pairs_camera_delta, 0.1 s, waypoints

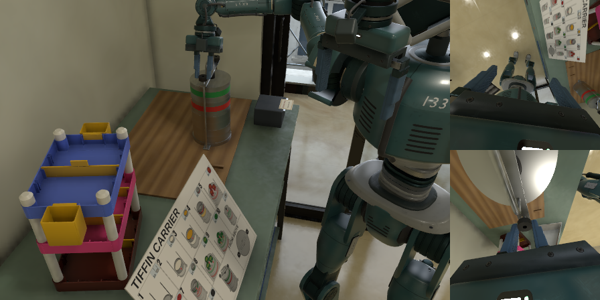R -71 -241 1352, -6 95 30, 98 12 -17, 28. L 201 -85 664, 1 80 60, -67 -44 60, 110. Base. Camera 916, -1 -80 -60

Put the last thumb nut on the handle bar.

R: position x=+0 y=+5 z=+4 rotation rx=+0.2 ry=+0.1 rz=+0.1 grip=-8 | L: position x=+0 y=+0 z=+0 | base forward=+0 left=+0 turn_left=+0.0
